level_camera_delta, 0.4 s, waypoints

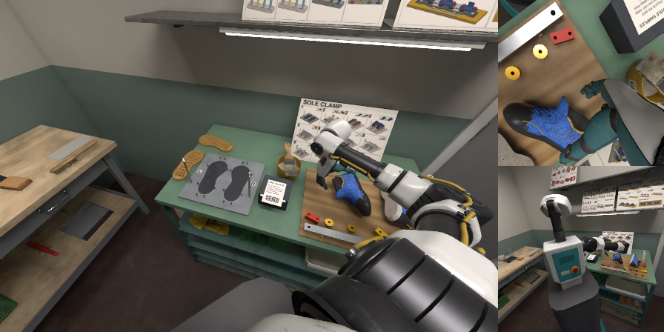R 351 551 470, 74 67 -1, -67 74 1, 96, tips 15 -12 123, 23 106 124, 7 106 126, -10 40 68, -21 39 60. Base. Head -30 45. Camera 670, 0 71 70, 100 0 0

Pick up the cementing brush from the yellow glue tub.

R485498511501501509476t500517502i500483502m500488500r500501498l500500499 B500500500 E501500
